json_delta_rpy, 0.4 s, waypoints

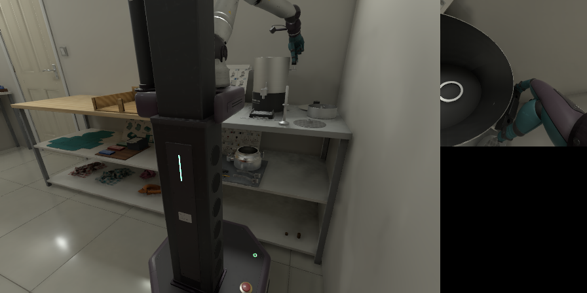R 709 -229 1061, 0 -21 -98, 100 -1 0, 96, tips 15 -9 124, 24 103 125, 7 102 125, -10 43 56, -22 42 51. Base. Camera -594 -298 1044, 86 35 -37, 37 -93 -2

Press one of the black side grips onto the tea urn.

{"arm": {"position": {"x": -0.5, "y": -2.3, "z": -4.7}, "rotation": {"roll": 0.7, "pitch": 0.4, "yaw": 0.2}, "grip": 0.85, "thumb": {"thumb_x": 0.4, "thumb_y": 25.6, "thumb_z": 3.3}, "index": {"index_x": -0.3, "index_y": -13.5, "index_z": 3.0}, "middle": {"middle_x": -0.2, "middle_y": -11.7, "middle_z": 0.2}, "ring": {"ring_x": -0.1, "ring_y": -0.6, "ring_z": 0.2}, "little": {"little_x": 0.6, "little_y": -0.9, "little_z": 0.8}}}
